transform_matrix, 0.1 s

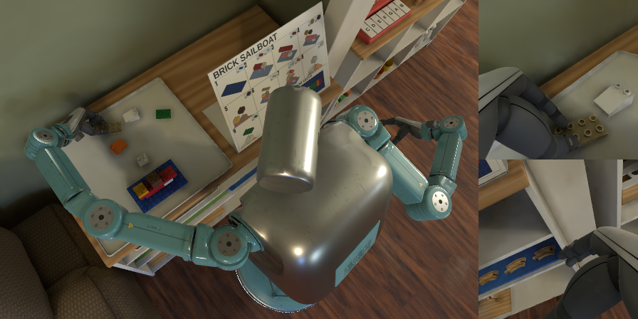R 78 -421 738, 26 79 -55, 76 -52 -40, 96, tips 15 -12 123, 21 106 124, 4 106 125. L 713 255 803, -29 -50 -82, -87 50 0, 7, tips 15 -30 124, 16 -59 126, 6 -44 66. Base. Camera 99 328 1823, 22 -29 -93, -69 -72 6
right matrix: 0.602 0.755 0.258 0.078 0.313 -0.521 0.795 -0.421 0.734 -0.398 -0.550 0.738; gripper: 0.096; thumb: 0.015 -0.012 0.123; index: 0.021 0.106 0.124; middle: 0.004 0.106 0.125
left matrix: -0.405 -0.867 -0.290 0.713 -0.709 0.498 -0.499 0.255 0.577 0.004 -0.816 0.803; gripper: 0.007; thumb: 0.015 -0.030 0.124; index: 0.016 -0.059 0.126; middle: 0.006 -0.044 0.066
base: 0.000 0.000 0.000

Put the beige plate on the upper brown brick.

right matrix: 0.602 0.755 0.258 0.078 0.313 -0.521 0.794 -0.421 0.734 -0.398 -0.550 0.738
left matrix: -0.398 -0.872 -0.286 0.709 -0.713 0.490 -0.502 0.255 0.578 0.004 -0.816 0.828; gripper: 0.000; thumb: 0.016 -0.041 0.121; index: 0.018 -0.048 0.122; middle: 0.006 -0.044 0.064
